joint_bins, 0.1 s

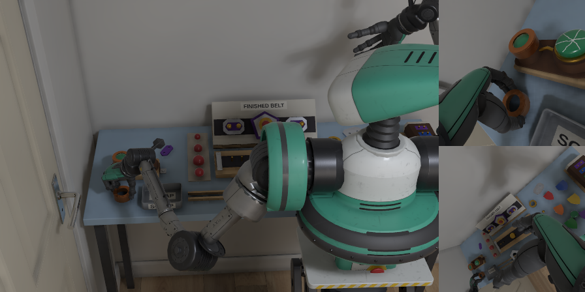R joints 72 22 -20 113 71 -115 135, 441 -45 465, 10 91 -40, 57 -38 -73, 96, tips 15 -12 123, 21 106 124, 4 106 125, -13 107 122, -28 104 102. L joints -12 35 35 99 18 -71 33, 354 619 21, 0 1 -100, -59 -81 -1, 50, tips 15 -13 125, 24 -78 125, 6 -79 126, -10 -43 56, -22 -42 51. Torso joints 322. Base. Camera -868 374 1171, 78 -3 -63, -4 -100 0

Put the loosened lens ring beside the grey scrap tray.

128 128 128 128 128 128 128 255 128 128 128 128 128 128 128 128 128 128 128 128 128 128 128 128 128 128 129 128 127 128 141 128 130 128 128 127 128 128 127 128 128 128 128 128 128 128 128 128 128 128
